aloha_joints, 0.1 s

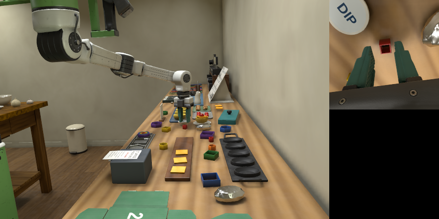R joints -80 78 102 39 -92 -73 153, 687 534 49, 0 0 -100, 92 -39 0, 33. Torso joints 499. Base. Camera 779 -837 386, -14 97 -20, 99 13 -6
[-1.396, 1.366, 1.780, 0.674, -1.603, -1.278, 2.674, 0.35, 0.499, 0.000, 0.000, 0.000]

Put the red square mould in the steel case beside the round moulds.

[-1.387, 1.340, 1.778, 0.655, -1.590, -1.260, 2.706, 0.35, 0.499, 0.000, 0.000, 0.000]
